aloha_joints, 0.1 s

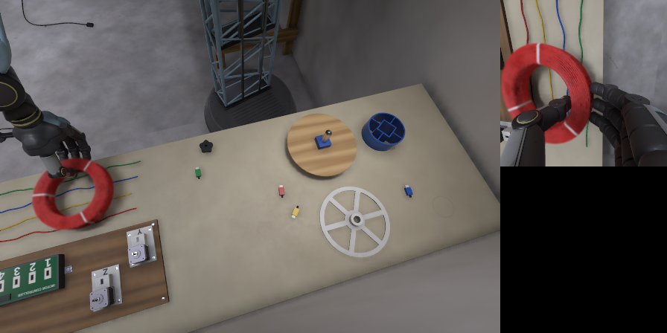R joints 79 74 5 73 4 23 120, 301 -797 74, 15 -15 -98, -92 34 -20, 31, tips 0 -30 176, 30 19 178, 0 24 177, -30 21 177. Torso joints 818. Base. Camera 774 -499 726, -29 20 -94, 51 86 2
[1.370, 1.287, 0.094, 1.276, 0.069, 0.399, 2.092, 0.21, 0.000, -0.030, 0.176, 0.030, 0.019, 0.178, 0.000, 0.024, 0.177, -0.030, 0.021, 0.177, 0.818, 0.000, 0.000, 0.000]

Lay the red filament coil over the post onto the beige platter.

[1.376, 1.188, 0.125, 1.425, 0.071, 0.350, 2.048, 0.11, 0.000, -0.007, 0.168, 0.030, 0.007, 0.174, 0.000, 0.015, 0.175, -0.030, 0.011, 0.174, 0.818, 0.000, 0.000, 0.000]
